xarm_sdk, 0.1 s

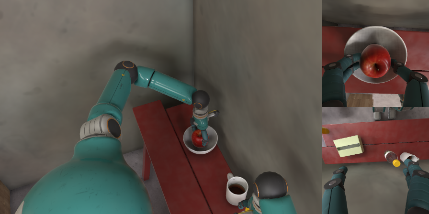R 439 -148 836, 0 0 -100, 0 100 0, 126, tips 0 -75 146, 12 74 147, -12 74 147. L 485 371 580, 0 0 -100, 0 -100 0, 63, tips 0 41 145, 12 -38 146, -12 -41 146. Camera 142 -443 1800, 15 64 -75, 95 -31 -8
right.set_servo_cartesian([438.9, -147.8, 836.2, 180.0, 0.1, -180.0])
right.set_gripper_position(850)
right.move_thumb(0.0, -74.9, 145.6)
right.move_index(11.5, 73.6, 146.7)
right.move_middle(-11.5, 73.6, 146.7)
left.set_servo_cartesian([485.2, 370.5, 579.5, 179.7, -0.2, 0.0])
left.set_gripper_position(423)
left.move_thumb(0.0, 40.5, 145.3)
left.move_index(11.5, -38.1, 146.4)
left.move_middle(-11.5, -40.6, 146.4)

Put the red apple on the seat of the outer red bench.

right.set_servo_cartesian([438.7, -148.0, 836.3, 180.0, 0.1, -180.0])
left.set_servo_cartesian([469.4, 369.7, 622.2, 179.7, -0.2, -0.1])
left.set_gripper_position(322)
left.move_thumb(0.0, 24.2, 142.3)
left.move_index(11.5, -25.5, 144.5)
left.move_middle(-11.5, -26.8, 144.5)
